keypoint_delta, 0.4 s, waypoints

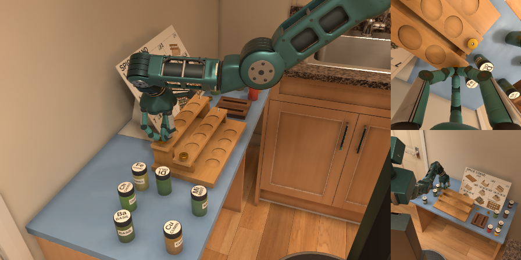R -110 550 765, -1 100 0, -27 0 -96, 8, tips 0 -12 152, 10 6 151, -11 6 151. Base. Camera 680, -2 57 82, 100 3 0

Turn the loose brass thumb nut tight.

R499498500482500503523500497t500500500i503501502m498501501 B500500500
